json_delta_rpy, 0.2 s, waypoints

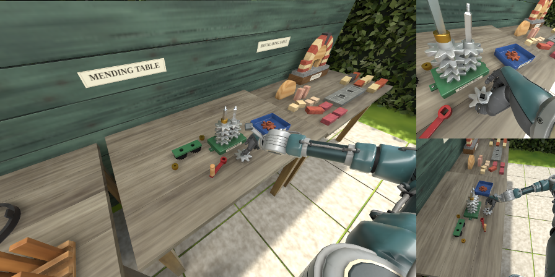R 513 -385 63, 32 31 -90, 71 -71 0, 37, tips 15 11 125, 15 82 125, 7 43 74, -10 40 66, -21 39 60. Base. Head -23 42. Camera 128 -38 573, 68 -28 -68, -39 -92 0

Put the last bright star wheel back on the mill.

{"arm": {"position": {"x": -1.3, "y": -0.9, "z": -11.8}, "rotation": {"roll": 0.4, "pitch": 0.1, "yaw": 1.5}, "thumb": {"thumb_x": 0.7, "thumb_y": 0.1, "thumb_z": 0.0}, "index": {"index_x": 0.0, "index_y": 0.1, "index_z": 0.0}, "middle": {"middle_x": 0.0, "middle_y": 0.0, "middle_z": 0.1}, "ring": {"ring_x": 0.0, "ring_y": -0.1, "ring_z": -0.7}, "little": {"little_x": 0.4, "little_y": 0.0, "little_z": 0.1}}}
